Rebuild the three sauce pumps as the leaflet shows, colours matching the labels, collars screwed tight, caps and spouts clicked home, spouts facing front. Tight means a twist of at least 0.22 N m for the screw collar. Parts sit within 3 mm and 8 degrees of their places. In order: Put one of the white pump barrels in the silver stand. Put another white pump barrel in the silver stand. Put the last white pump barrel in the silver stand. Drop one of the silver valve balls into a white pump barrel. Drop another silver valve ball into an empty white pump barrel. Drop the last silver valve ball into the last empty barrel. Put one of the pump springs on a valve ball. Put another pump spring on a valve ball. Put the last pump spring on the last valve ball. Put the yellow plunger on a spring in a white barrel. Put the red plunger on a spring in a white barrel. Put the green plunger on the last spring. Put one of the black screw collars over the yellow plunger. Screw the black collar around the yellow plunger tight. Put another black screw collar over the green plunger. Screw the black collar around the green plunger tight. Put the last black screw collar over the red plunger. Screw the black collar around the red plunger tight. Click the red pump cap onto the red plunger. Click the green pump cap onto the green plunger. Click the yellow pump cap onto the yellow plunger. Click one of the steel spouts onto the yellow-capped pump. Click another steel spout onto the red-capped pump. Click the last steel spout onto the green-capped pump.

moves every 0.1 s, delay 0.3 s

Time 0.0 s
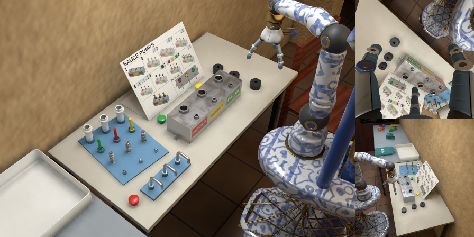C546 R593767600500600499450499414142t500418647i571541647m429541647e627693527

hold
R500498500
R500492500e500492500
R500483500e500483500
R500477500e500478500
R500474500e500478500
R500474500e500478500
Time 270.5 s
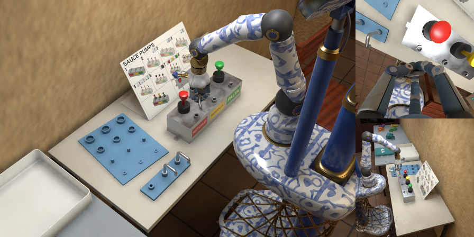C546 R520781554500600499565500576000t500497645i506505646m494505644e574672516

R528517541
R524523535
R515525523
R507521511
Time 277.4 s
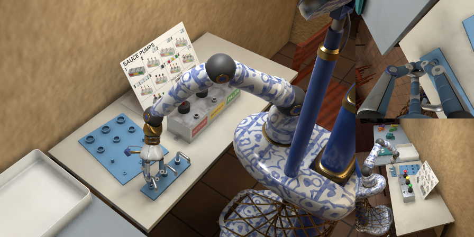C546 R471815473493583445528554579000t500497645i506505646m494505644e531704503

R500502500
R500502500499500500500
R500503501498500499500
R499503502497500498500
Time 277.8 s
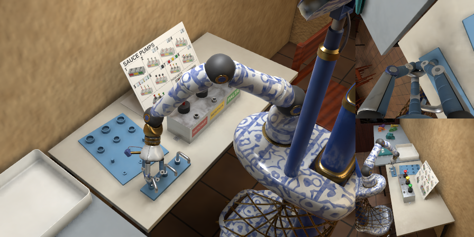C546 R471816473493583445528554579000t500497645i506505646m494505644e531704503

R498503503496500498500
R498502503495500498500
R499502503495500497500
R499502503496500497500
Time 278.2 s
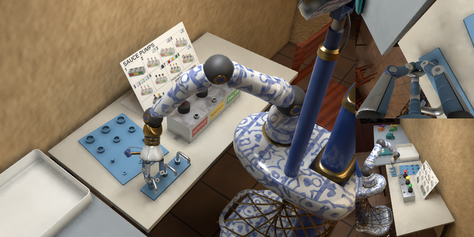C546 R470817473495582443529556577000t500497645i506505646m494505644e529707505

R499502502
R500502501498500500500
R500501500499500500500
hold
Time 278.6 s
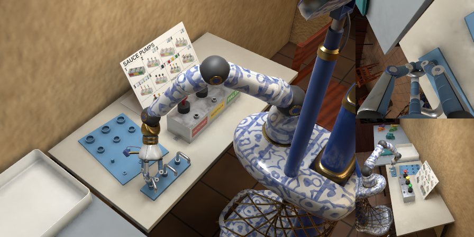C546 R470818474498578438532560574000t500497645i506505646m494505644e527710508

hold
hold
Rt500514490i480487483m516489487
Rt500497497i496496494m502498496
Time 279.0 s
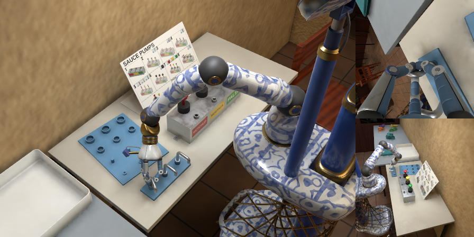C546 R470819474498578437532560573000t500497645i506505646m494505644e526710508

Rt500478501i515507500m484508502
Rt500472502i522512501m478512503
Ri521512503m479512504
hold
Rm495503500
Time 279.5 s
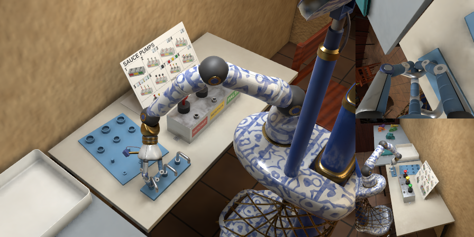C546 R470819474498578437532560573023t500479646i515509645m484510645e526710508

hold
R500499500
R501496500
R501493500502502498500
R501490501505506495500
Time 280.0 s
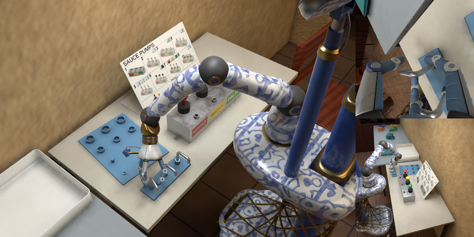C546 R470819474498578437532560573049t500467647i528516647m472517646e526710508

R501488502510511492500
R502486503515517489500
R503486503518521487500
R503486503521525487500
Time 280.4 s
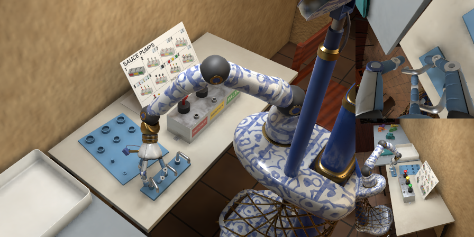C546 R470816475498581441539555574050t500467647i528516647m471517646e529706504

R502487503523528488500
R502490503524529490500
R502493504523529492500e516509454
R502495504521527495500e514514457
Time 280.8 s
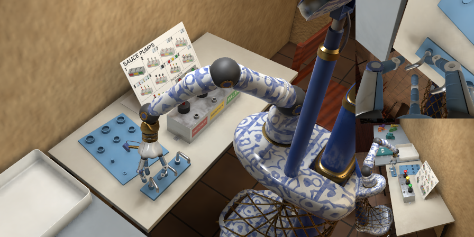C546 R471810477498594465569527567050t500467647i528516647m471517646e537701490

R502497502516520497500e510513469
R501499501509510499500
hold
hold
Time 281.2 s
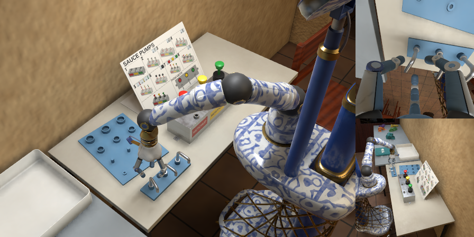C546 R472807479499600495592502539050t500467647i528516647m471517646e543705474

hold
hold
R499505501500492500500t500505500i495497500m504498500
R498511501500485499500
R498518501500488499500t500505500m504498500
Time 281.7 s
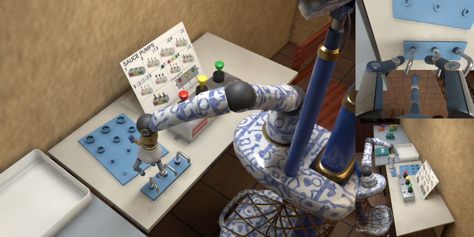C546 R472807480500600500594500535050t500467647i528516647m471517646e544706473

R499522501t500505500i495497500m504498500
R500524500t500505500i495497500m504498500
R499524499t500505500i495497500m504497500
R498522498t500505500i495497500m504497500
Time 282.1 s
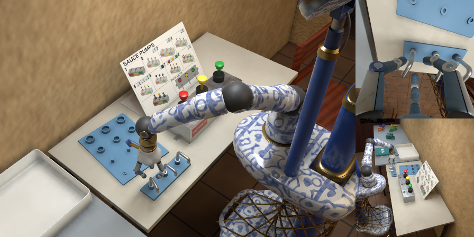C546 R471813480501600500588499548040t500473647i524514647m475515646e540709473

R497519499t500505500i495497500m504497500
R498514499t500505500i495497500m504498500
R499510499t500505500i495497500m504498500
Rt500505500i495497500m504498500
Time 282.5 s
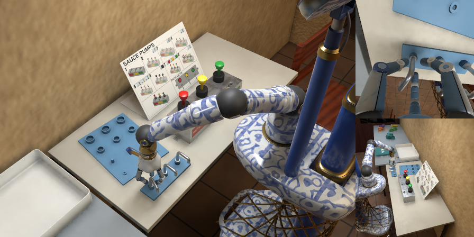C546 R470823480501600500588499548028t500479647i518510647m480512646e537715473

Rt500505500i495497500m504498500
Rt500505500i495497500m504498500
R500500500t500505500i495497499m504497500
Rt500506500i495497499m504497500
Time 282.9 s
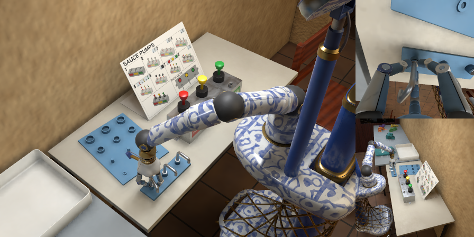C546 R470826479501600500588499548016t500485647i512507647m484509646e536717473

Rt500502499i498499499m501499500
Rt500505497i494496496m505497497
Rt500508495i489494493m509495494
Rm510494494
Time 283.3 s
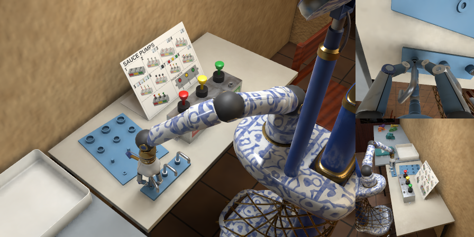C546 R470826479501600500588499548009t500489648i509505648m487508647e536717473

Ri489494494
Rt500506497i491495495m507495496
R500499500499500500500t500505497i492495496m506496497
R500499501498500499500
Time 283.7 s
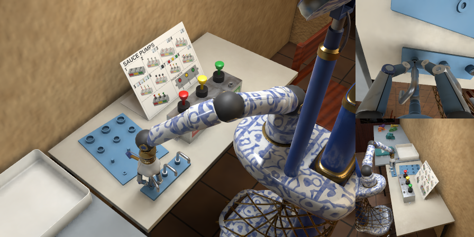C546 R470826479501600500588499548007t500489647i509505647m488507646e536717473

R500497501
R500495500499500499500i492496496
R500492500
R500489500
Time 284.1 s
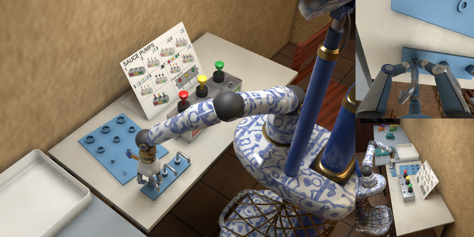C546 R470826480501600499588499548008t500489647i509505647m488507646e536716474

R500488500
R500489500
R500492501
hold
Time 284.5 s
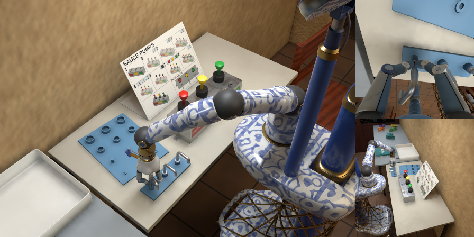C546 R470823479502600498588499548008t500489646i508505647m487507646e537714474

hold
hold
R502487503500499500500t500509496i489493493m511494494
R506474508500497500500t500513493i483490488m516491490
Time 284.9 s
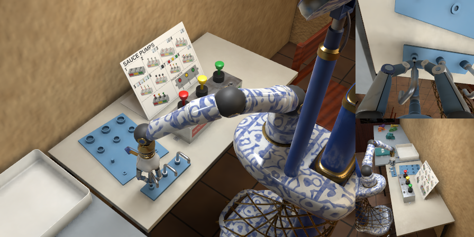C546 R470820480502600498588499548008t500489646i508505647m487507646e537713474

R513464518500496500500
R518462527500496500500
R523465534501496500500t500515492i481489487m518489489
R526469538501496500500t500517490i478488484m521488486
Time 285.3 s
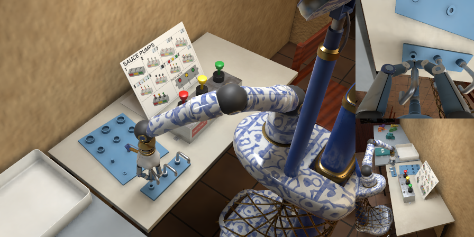C546 R471813482502600498586499550006t500490646i508504646m488507646e541706477

R528473540500496500500t500519488i476486481m524486483e521471517
R528475541500495499500t500520488i475486480m525485482
R529478542501495499500
R529480544501496499500
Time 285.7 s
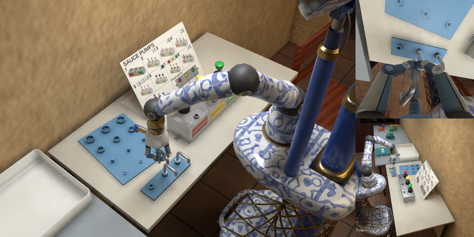C546 R481799496501600498584500555006t500490646i508504646m488507646e550692484

R530482544501496500500
R530484544501496500500
R531485545501496499500
R530486545500495499500
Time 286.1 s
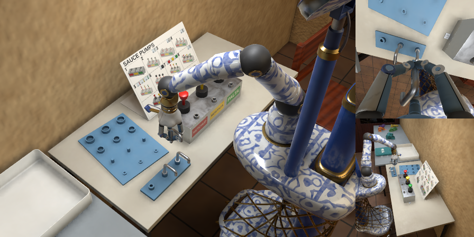C546 R493790514501600498580500560006t500490646i508504646m488507646e558682493

R530488546500495500500
R531490546501496500500
R531492545501496499500
R531494545501496499500
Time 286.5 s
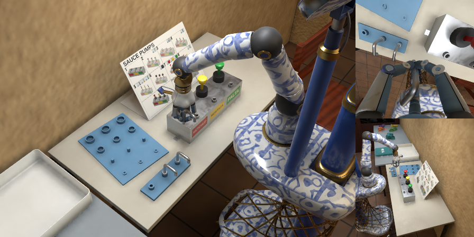C546 R505784532500600498576501565006t500490646i508504646m488507646e566675504

R531496546501496499500
R531498546501496500500
R531503545501496500500
R530508545501495500500
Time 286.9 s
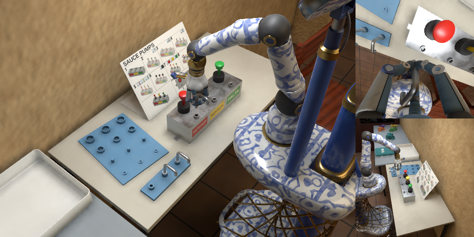C546 R518781551500600499572501570006t500490646i508504646m488507646e572672513

R528516541501495499500
R524522536501496499500
R516524523e477511512
R508522511500499500500e481509508
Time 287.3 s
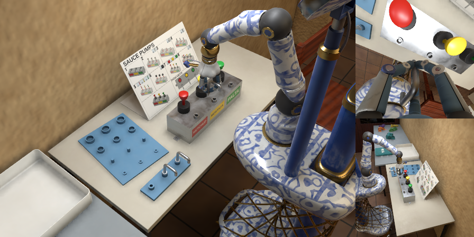C546 R530783570500600499567501574006t500490646i508504646m488507646e570673519

R503513504
hold
R500500500t500517491i477488483m522486484
Rt500513493i481490487m518488488
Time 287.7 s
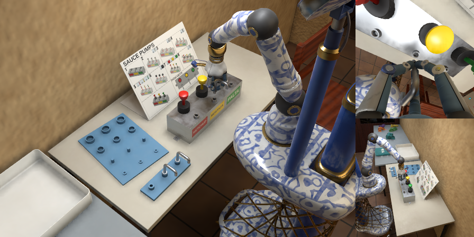C546 R536793579501600499565500576006t500490646i508504646m488507646e562677524

hold
Rt500513493i482491488m517489489
hold
hold
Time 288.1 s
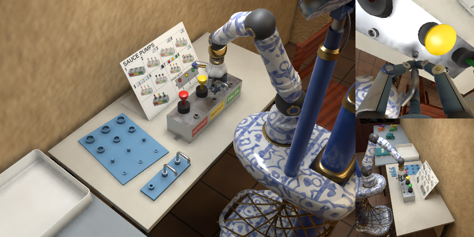C546 R536793579501600500565500576006t500490646i508504646m488507646e562677524

R499509500505500500500t500512494i483491489
R498517500508500500500m516489490
R498519499507500500500t500513493i482491488m517489489
R499516500504500500500t500514492i480490487m519488487
R500514501t500516491i479489485m520487486
